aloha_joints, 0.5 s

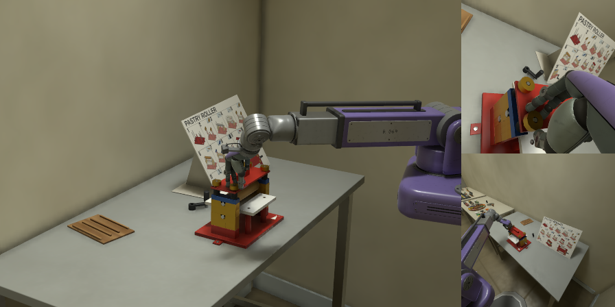R joints -35 93 98 -37 -88 83, 607 261 1041, 0 -1 -100, 67 -74 0, 15, tips 1 33 119, 29 62 122, 5 63 122, -8 28 65, -17 31 57. Torso joints 712. Base. Camera -28 2099 1800, 31 -89 -32, -94 -34 1
[-0.616, 1.622, 0.098, -0.645, -1.542, 1.444, 0.16, 0.001, 0.033, 0.119, 0.029, 0.062, 0.122, 0.005, 0.063, 0.122, -0.008, 0.028, 0.065, -0.017, 0.031, 0.057, 0.712, 0.000, 0.000, 0.000]

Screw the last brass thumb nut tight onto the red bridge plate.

[-0.615, 1.623, 0.099, -0.639, -1.543, 1.440, 0.43, 0.016, 0.019, 0.122, 0.027, 0.073, 0.124, 0.006, 0.076, 0.122, -0.009, 0.030, 0.074, -0.017, 0.031, 0.063, 0.712, 0.000, 0.000, 0.000]
